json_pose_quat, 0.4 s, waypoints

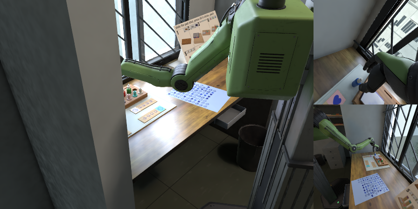R 659 -273 851, 0 0 -100, 95 -30 0, 44, tips 14 17 125, 24 76 126, 6 76 125, -10 40 66. Base. Camera 215 737 1552, 14 -81 -57, -99 -16 -2
{"arm": {"position": [0.659, -0.273, 0.851], "rotation": [0.001, 0.808, 0.590, 0.001], "gripper": 0.044, "thumb": [0.014, 0.017, 0.125], "index": [0.024, 0.076, 0.126], "middle": [0.006, 0.076, 0.125], "ring": [-0.010, 0.040, 0.066]}, "base": [0.000, 0.000, 0.000]}

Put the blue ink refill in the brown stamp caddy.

{"arm": {"position": [0.658, -0.274, 0.799], "rotation": [0.001, 0.805, 0.593, 0.001], "thumb": [0.015, 0.017, 0.125]}}
